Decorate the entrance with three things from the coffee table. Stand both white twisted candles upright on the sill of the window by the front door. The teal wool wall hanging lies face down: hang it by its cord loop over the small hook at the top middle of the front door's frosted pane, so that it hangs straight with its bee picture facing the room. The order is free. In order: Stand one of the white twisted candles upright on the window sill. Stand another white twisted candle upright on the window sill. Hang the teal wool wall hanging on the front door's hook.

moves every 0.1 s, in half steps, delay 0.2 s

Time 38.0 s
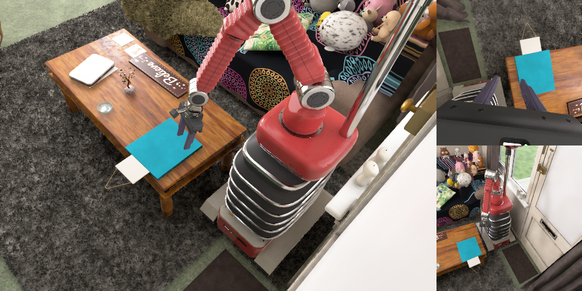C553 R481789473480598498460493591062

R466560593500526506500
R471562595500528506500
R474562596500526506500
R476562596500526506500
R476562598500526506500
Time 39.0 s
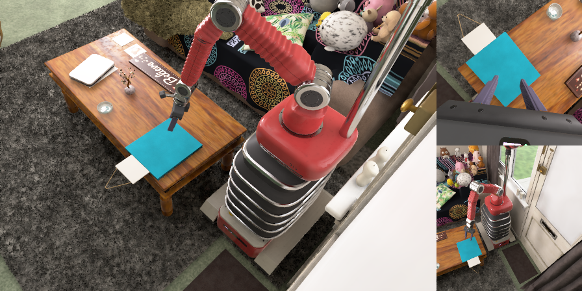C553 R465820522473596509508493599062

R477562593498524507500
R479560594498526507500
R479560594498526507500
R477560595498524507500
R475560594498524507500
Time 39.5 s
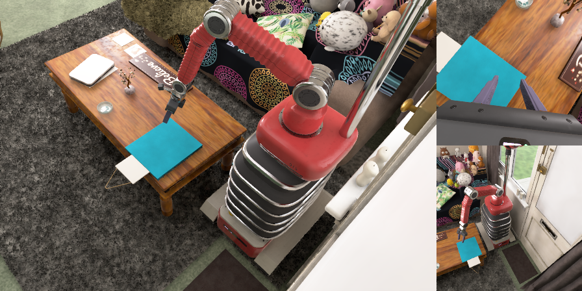C553 R459836548470594515532495595062

R478558591498524507500
R485548575498520507500
R489534554500514506500
R494520528501508504500
R497508510
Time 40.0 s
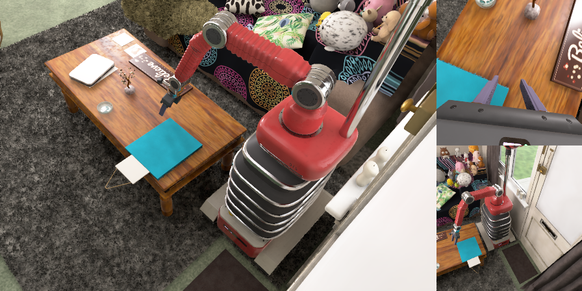C553 R453851571469593519552500586062

hold
hold
R501514502
R501530502
R504546499
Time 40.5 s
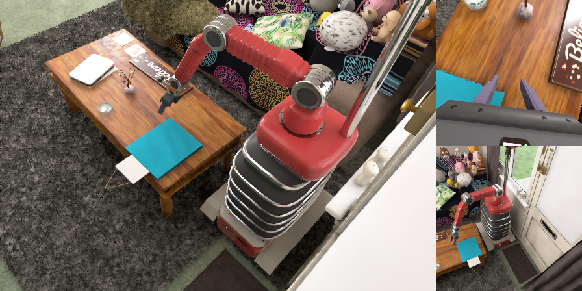C553 R452853575468593520555500584062

R507552495
R517536484
R529514469500498500500
R538504459
R542502453500496500500
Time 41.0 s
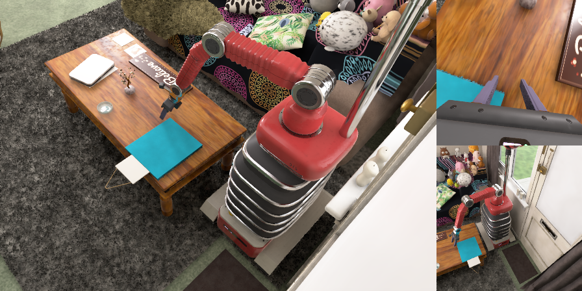C553 R454863573468593520555500584062

R548504449
R553504444499496498500
R554504442499496498500
R553504443500496500500
R551504445500496500500
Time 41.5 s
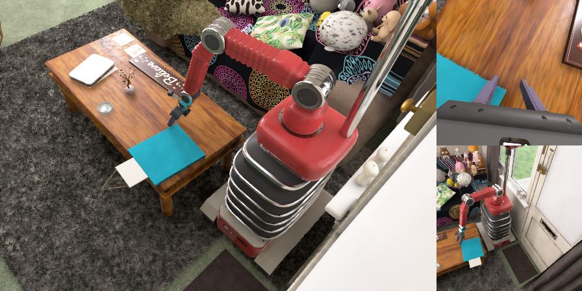C553 R466863560468593520552500585062

R553504443499494498500
R553504443499494498500
R550502446500494500500
R541502456
R531504469499498498500
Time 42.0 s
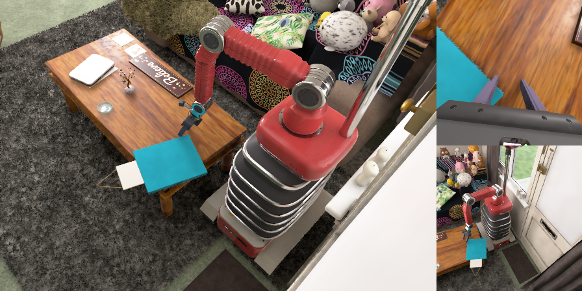C553 R480863545467593518548500588062

R517504483499498498500
hold
hold
hold
R498482507
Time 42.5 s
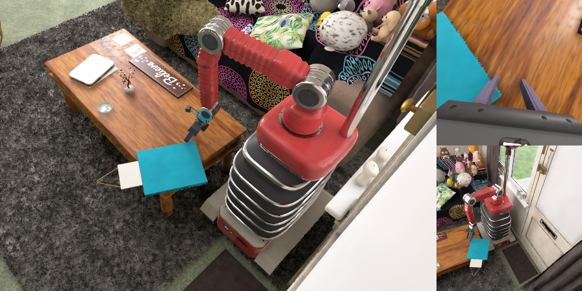C553 R487863537467593517546500589062

R499460513
R503450518496500506500
R511456517490500513504
R518484502483500517500
R522514479477500522506
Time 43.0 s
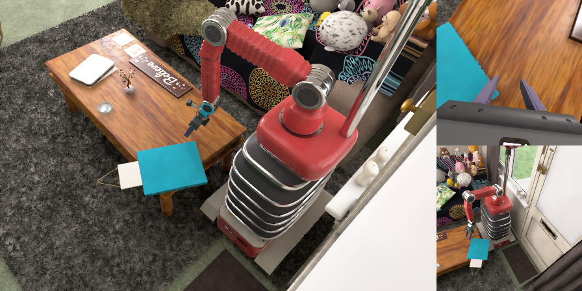C553 R487854540464592515546503589062

R523526461472500522500
R523518450469500521508
R523510444467500520500
R524504441465500516500
R525498438465500514500
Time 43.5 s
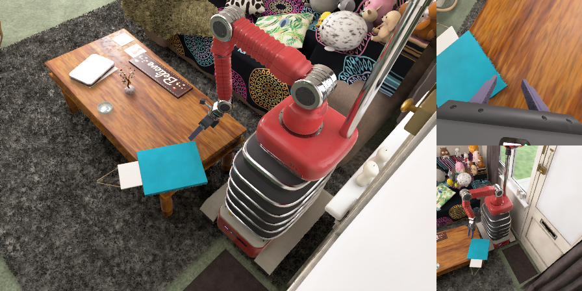C553 R493856532447585494543532584070

R525494438465500514504
R527490438464498512500
R529484437463498510500
R531480436462500508500
R529476437464500508503
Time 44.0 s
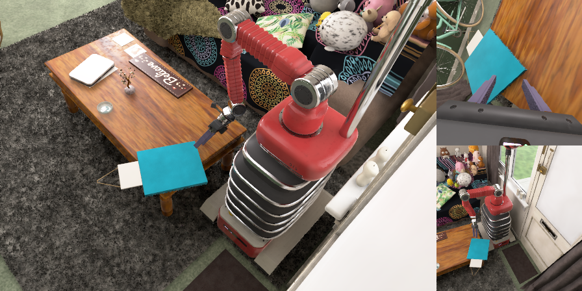C553 R500854515438572468538563568074

R528476440464498508500
R527476444462498508500
R522482453463498510500
R516490459466498511500
R509506468467498515500
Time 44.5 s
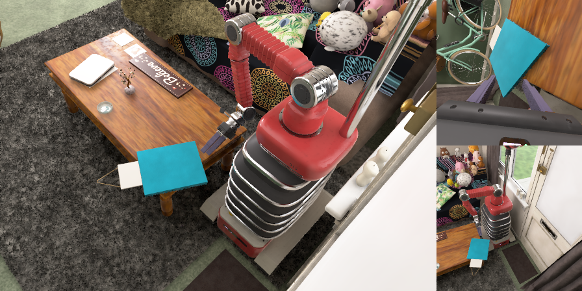C553 R508847499433552447532584543077

R506522476469498519503
R503540486470498523500
R499554487473498524500
R494552474478498521500
R485542461483498517500
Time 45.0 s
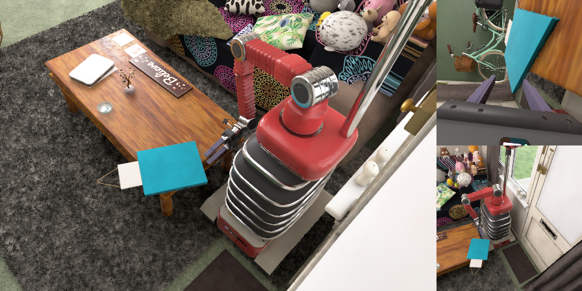C553 R510852492429522434516597516077

R470524458490500508500
R463510461
R459504462
R463502465
R476502477
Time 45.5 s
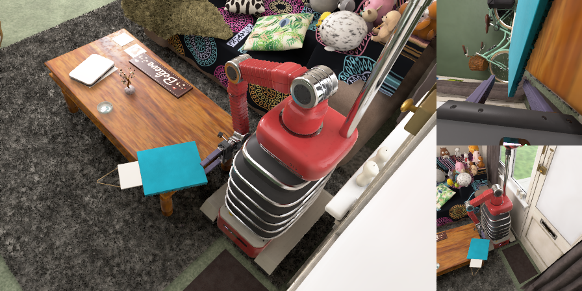C553 R504859481428508431506600505080

hold
hold
hold
R500502500500500500460
R500502500500500500460
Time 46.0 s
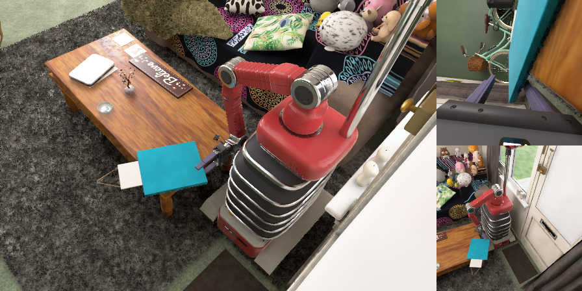C553 R499859477428508431506600506080

R500502500500500500460
hold
hold
R500502500500500500460
R500502500500500500460
R500502500501500502460
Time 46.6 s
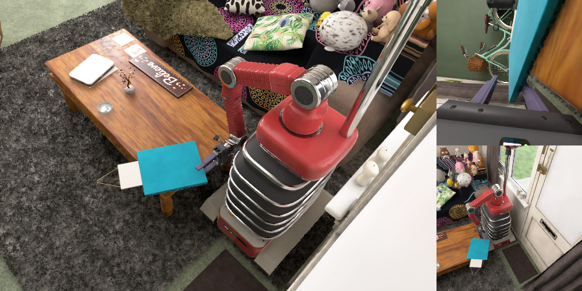C553 R499859477428508431506600506062

R500502500501500502460
R500502500500500500460
hold
hold
hold
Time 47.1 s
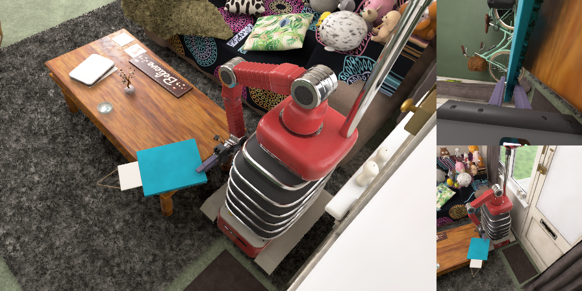C553 R500859477428508431506600506019

hold
R499488503
R497466503
R495438504
R494410502
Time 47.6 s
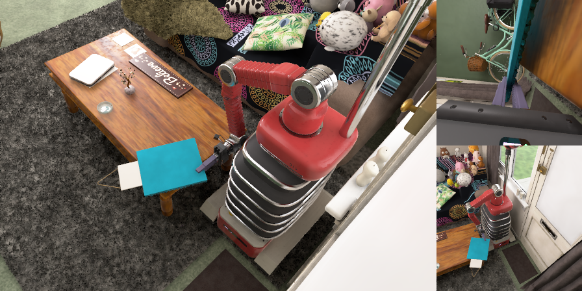C553 R499857478428509431507600506014

R489396500
R480392497
R465400494502498506500
R447412491509498512500
R428428488518496519500
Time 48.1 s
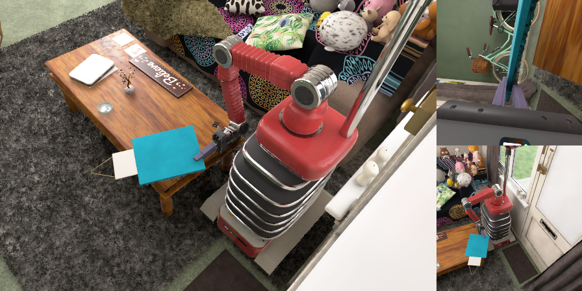C553 R496834478428510432507600506014

R416448484524494523500
R412460479527494526500
R411460475528496528500
R411454471526498528500
R414448463524498529500
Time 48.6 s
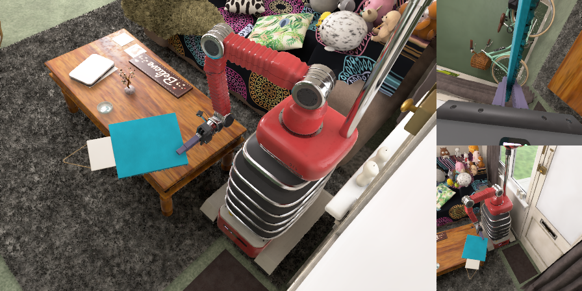C553 R474815473429511431489596527014

R418444457524496529500
R421442452523496530500
R425440448520498529500
R430438444517498528500
R435434440516498528500
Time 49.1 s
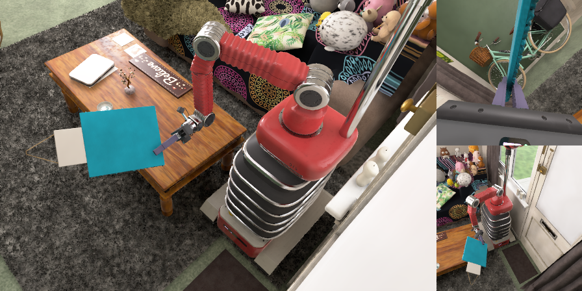C553 R451800462428508431465581547014

R441432437514498529500
R444430436513500527500
R447430433513500527500
R453430430511498528500
R459428428508498527500
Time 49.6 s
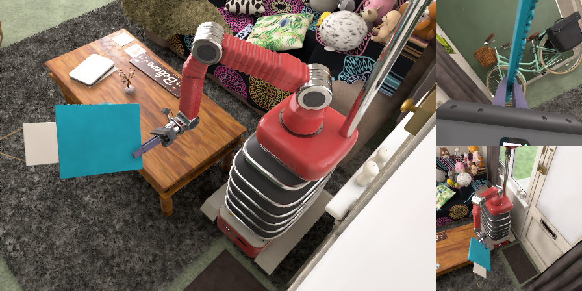C553 R434781445428501431446562557014

R462424427508500525500
R466424425506500526500
R470424426506500526500
R474424424503500525500
R481422424503500525500
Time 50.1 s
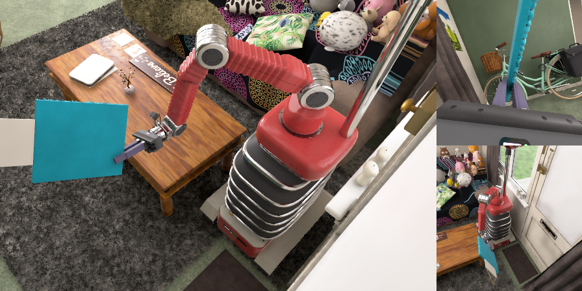C553 R423761424430489430433543560014

R484422422503500525500
R489420423501502523500
R492420421500502522500
R495418422500500522500
R500420425500500522500
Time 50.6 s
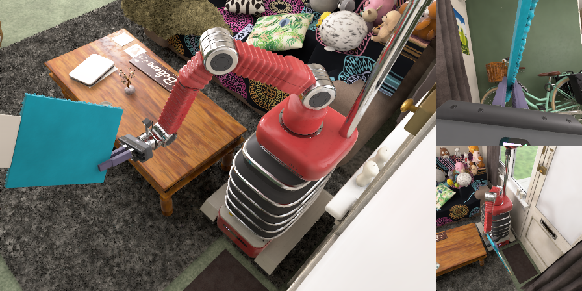C553 R419741405432478430427528562014

R505420425498502522500
R508420424497502520500
R511418425497502519500
R516416427495502519500
R521418429495502519500
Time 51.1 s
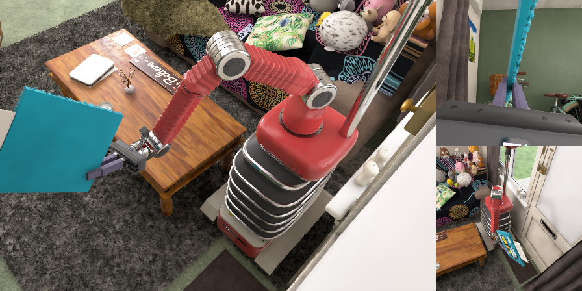C553 R419716382438463431423512563014

R524416430495502519500
R528418431494502517500
R531418432493502516500
R534416435493502516500
R538416438493502516500
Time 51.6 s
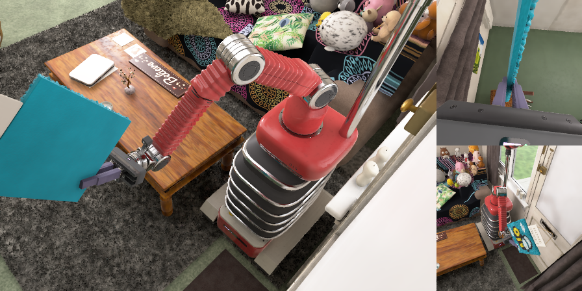C553 R425693362443450435424502564014

R542416438491502514500
R545418439490502513500
R548418442490502513500
R551418445490502513500
R555418448489502511500
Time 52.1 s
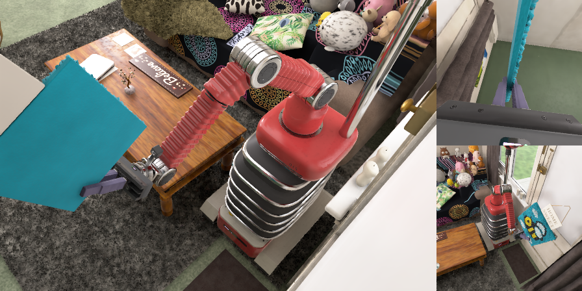C553 R436670345449438440425498566014

R556418452491502510500
R560418455491502510500
R562420456488502509500
R565418459488502507500
R566418461488502507500
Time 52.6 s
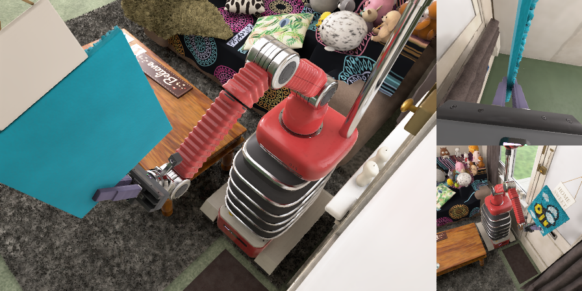C553 R451647331455428448427497568014

R568418465488502507500
R569422468487502505500
R573422473487502505500
R574422475486502503500
R575422477488500503500
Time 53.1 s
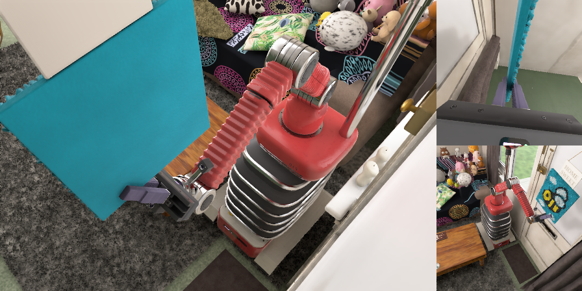C553 R470625321458419459429501570014

R577422482488500503500
R578424486487500501500
R579426488485500500500
R572434491487500499500
R554450496491500499500
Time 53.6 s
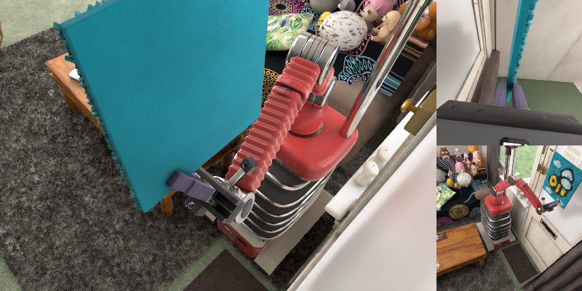C553 R490604315459414470429510570014

R535468501496500500500
R515488500
hold
hold
hold
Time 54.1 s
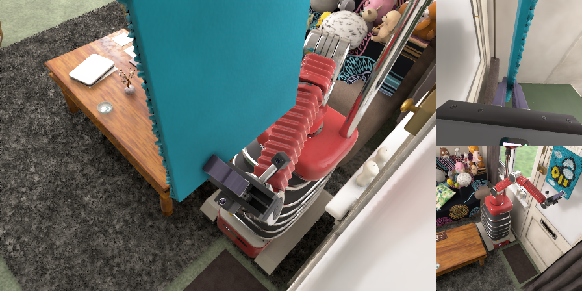C553 R501594315458413475429515569014

R517500484504500505500
R536500466510500509500
R557498447516500513500
R569496436518500519500
R568498439517500517500
R557500447514498514500
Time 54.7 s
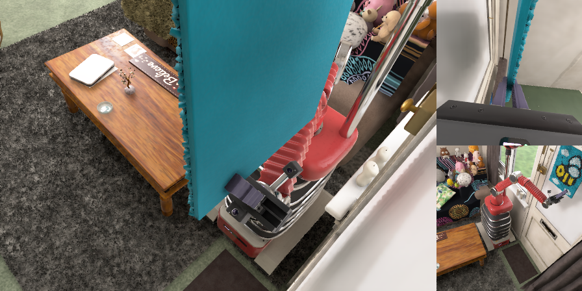C553 R510593306465412468429502570014

R544502463508498510500
R528516472506500504500
R516528485
R505538496
R501534502
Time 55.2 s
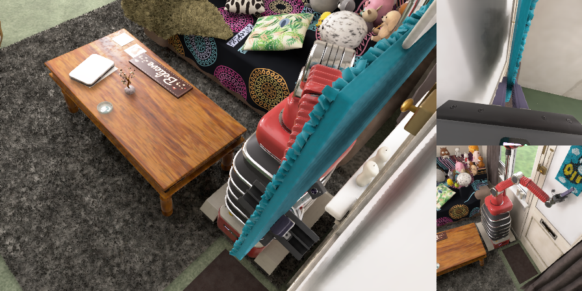C553 R522595294474413459429489570014

R501526502
hold
R500506500
hold
hold
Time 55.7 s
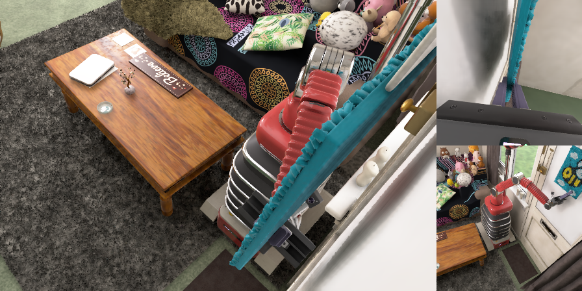C553 R522602294474413459429489570014

hold
R501504502
R501510502
R500512500
R500512500
R500512500
R500512500502500499500
